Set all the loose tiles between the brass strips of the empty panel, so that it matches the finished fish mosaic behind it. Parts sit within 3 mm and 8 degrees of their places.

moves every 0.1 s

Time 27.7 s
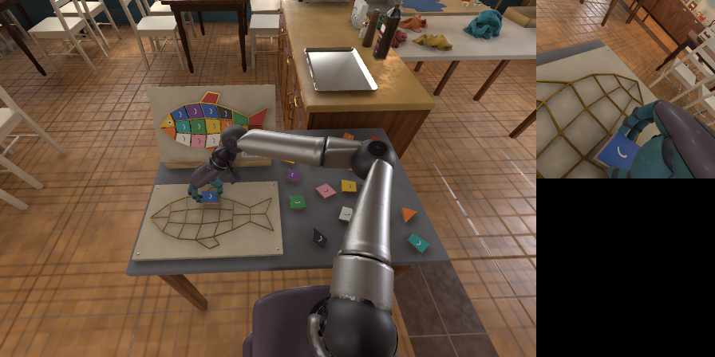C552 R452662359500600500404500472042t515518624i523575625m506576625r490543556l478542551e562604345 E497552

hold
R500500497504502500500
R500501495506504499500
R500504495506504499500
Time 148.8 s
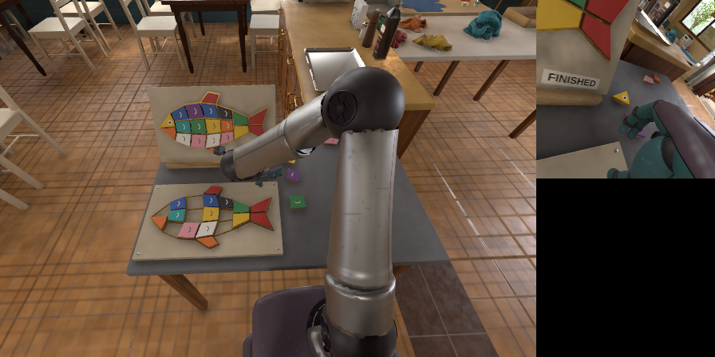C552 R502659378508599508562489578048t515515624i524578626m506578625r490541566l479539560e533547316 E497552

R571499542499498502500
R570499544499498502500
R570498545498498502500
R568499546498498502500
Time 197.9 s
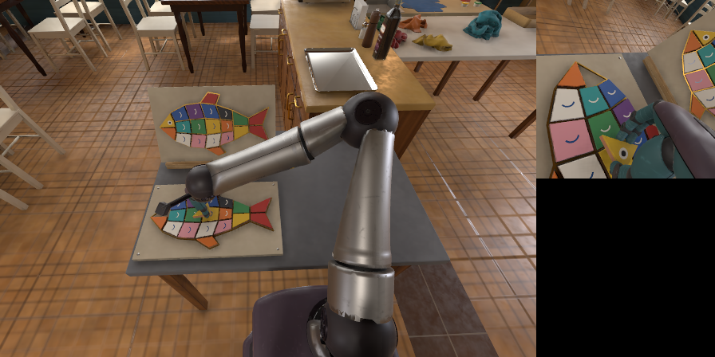C552 R446659345510599490440514579028t515524624i523564625m506569625r490543556l478542551e544567335 E497552

R423499504498493498500t501510498e434528515
R428499509499494499500t500509498e438528510
R435500511499495499500t500510498
R451505510500496500500t501512497i500496499m500493498
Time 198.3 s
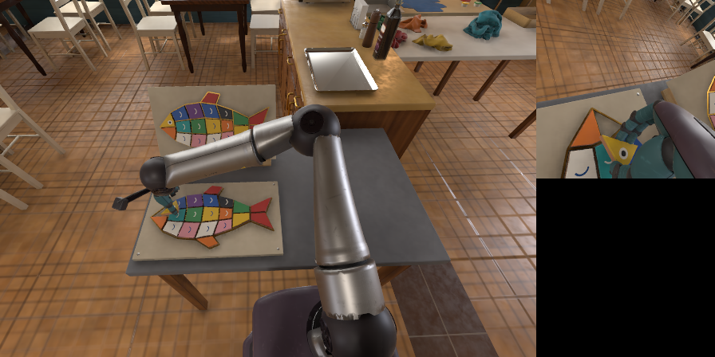C552 R422659347513598489435517574028t515524624i523564625m506569625r490543556l478542551e522576339 E497552

R466509507500497500500t501513497i500495499
R483509504
hold
Rt500508498i499497499m499494498
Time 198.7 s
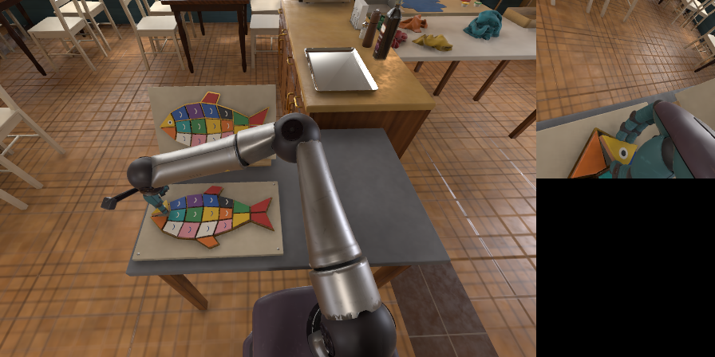C552 R415662349514598489434517573027t515524624i524564625m507569625r490543556l478542551e514581339 E497552

hold
hold
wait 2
R502498500
hold
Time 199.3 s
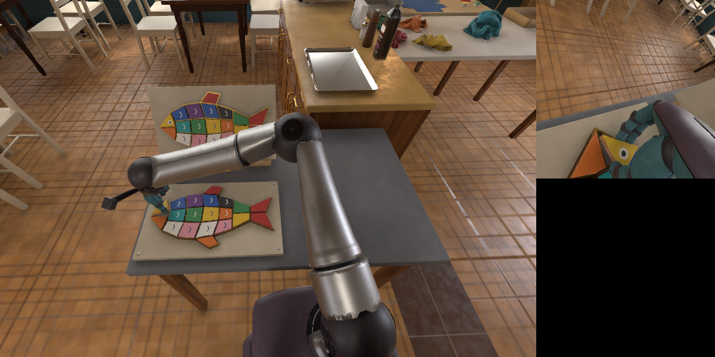C552 R415662349513598489434517573028t515524624i523564625m506569625r490543556l478542551e514581339 E497552

hold
hold
R498499499500510500500
R495499500500517500500
R495501500500517500500
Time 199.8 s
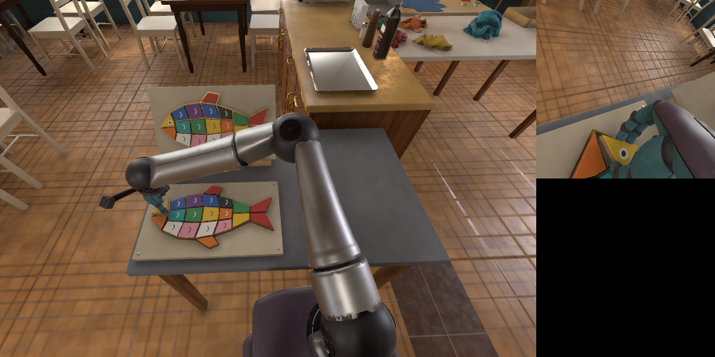C552 R415662349512598488440517578028t515524624i523564625m506569625r490543556l478542551e512581338 E497552

R498502500
R500504500
R501505499
R501507499
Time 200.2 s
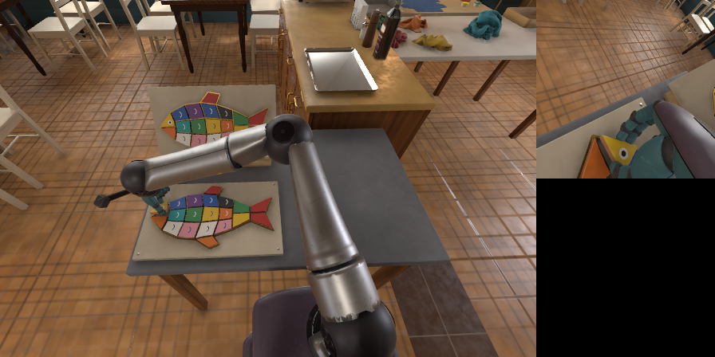C552 R414664349511598487447517583028t515524624i523564625m506569625r490543556l478542551e510581338 E497552

R501508499t500507499i500498500m500496499
R501507499t500502500i500499500m500499500
Rt500499500i500501500m500501500
Rt500497500i500503500m500503500
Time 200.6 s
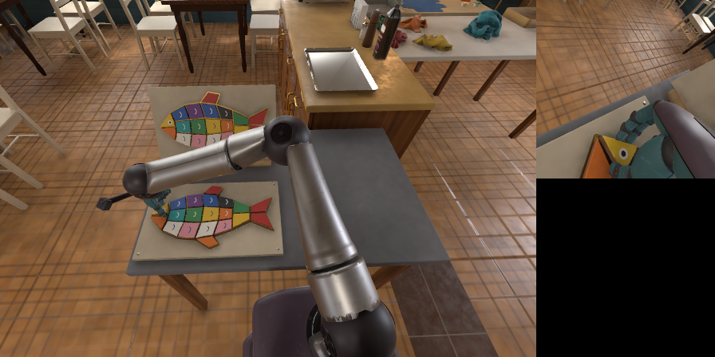C552 R414666349511598487447517583029t515523624i524565625m506569625r490543556l478542551e510582338 E497552

R501498499t500495500i500505500m500505500
R501493499t500493500i500511500m500507500r500500503l501498502
R503486499t500496500m500505500r500499504l501497503
R511480501500502500500m500502500r500498507l500499504
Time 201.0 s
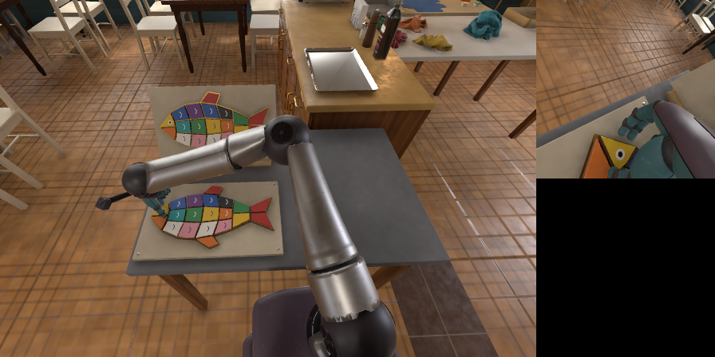C552 R414665349511598487447517583044t515517624i524575625m506577625r490542558l479540553e510581338 E497552

R523477503501504500500t500497500i500505500m500504500r500499504l500499503
R540477505502507501500t500485500i500516500m500515500r500500504
R555478506502510502500t500479500i500519500m500521500r500500502l500500502
R567479508502512502500i500516500r500500502l500500502e557469493
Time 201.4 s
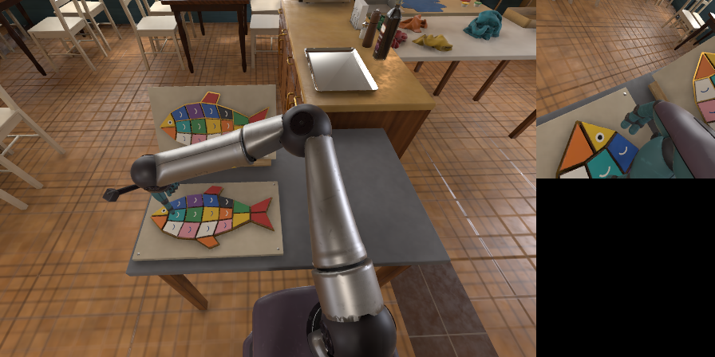C552 R422658351510599488451516586064t515508625i524587626m506587626r490541563l478539556e520573337 E497552

R574480510502513502500r500500502e561470489
R577481510503514501500l501500502e562470483
R578483510503514501500r500499501
R577484509503514501500l501500502
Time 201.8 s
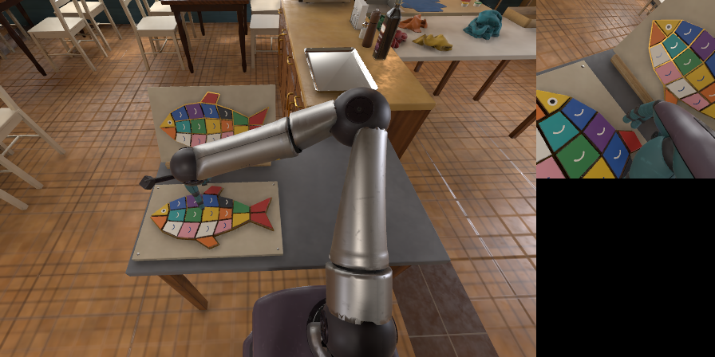C552 R447651354505599490465512593089t515495624i524598626m506599626r490541566l479539558e541562332 E497552

R577485510503514501500l500500501
R577487510503514501500
R578488510503514501500e552479460
R578489510503514500500e549482458
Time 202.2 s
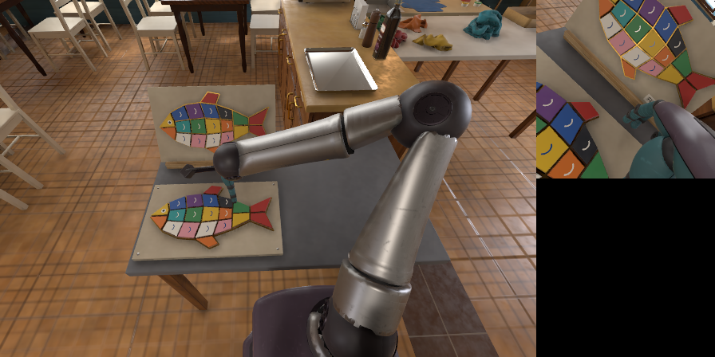C552 R476646359502600493483507598089t515495624i524598626m506599625r490540566l479539560e560553319 E497552

R578490510503514500500e546485455
R577492509503514500500e541487453
R576493509503514500500e537489452
R571494508503513500500e531492455
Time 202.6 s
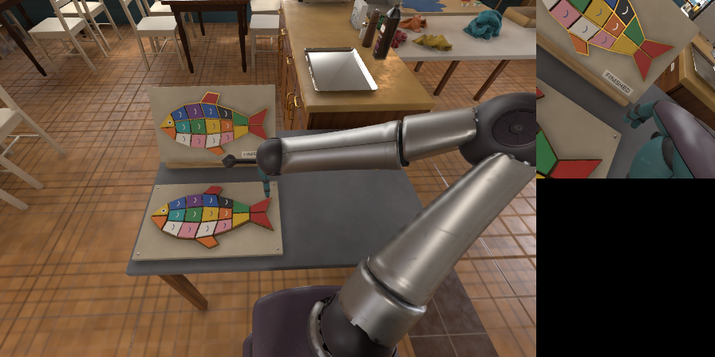C552 R499644362501600496497504600089t515495624i524598626m506599625r490540566l479539560e575548303 E497552

R565495508503512500500e526495461
R550497506503509500500
R535498504502507500500
R519498502
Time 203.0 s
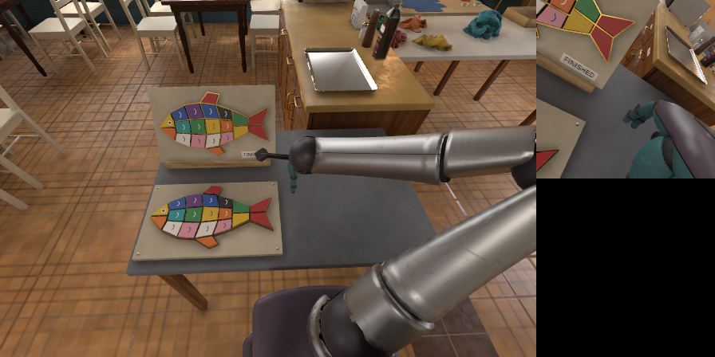C552 R521642366500600500511500599089t515495624i524598626m506599625r490540566l479539560e583547292 E497552

hold
R502499499
hold
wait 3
R499500499
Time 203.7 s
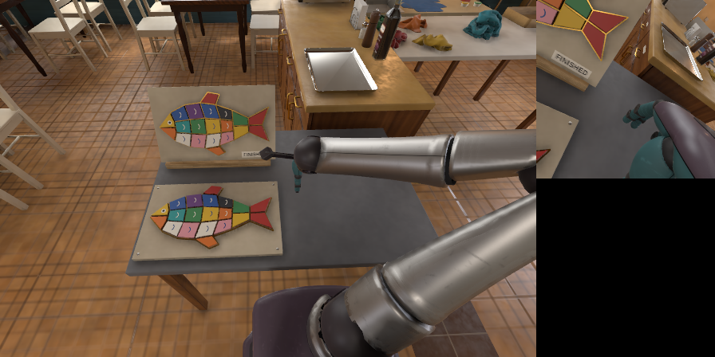C552 R523642366500600500513500599089t515495624i524598626m506599625r490540566l479539560e583547291 E497552

hold
hold
R500500499
hold
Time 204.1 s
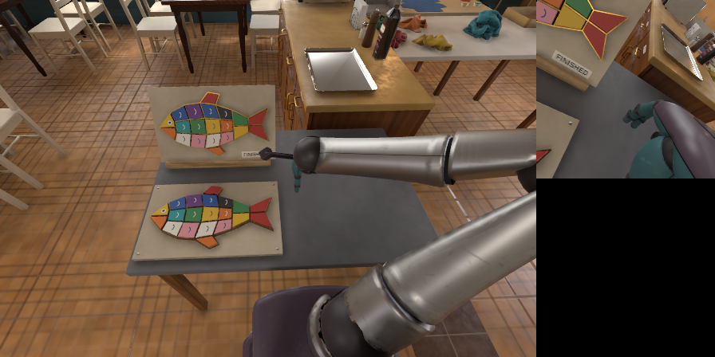C552 R523642366500600500513500599089t515495624i524598626m506599625r490540566l479539560e583547291 E497552

hold
hold
hold
hold
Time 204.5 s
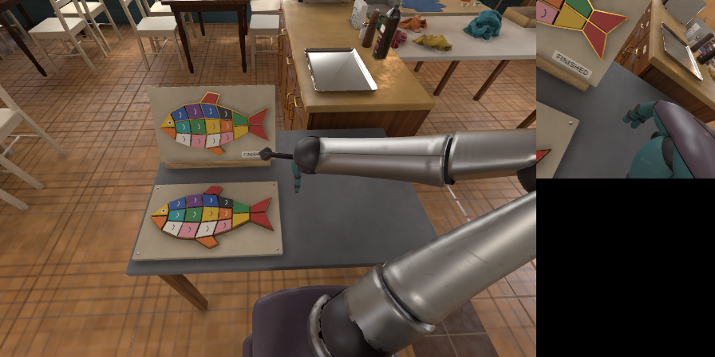C552 R523642366500600500513500599089t515495624i524598626m506599625r490540566l479539560e583547291 E497552

done
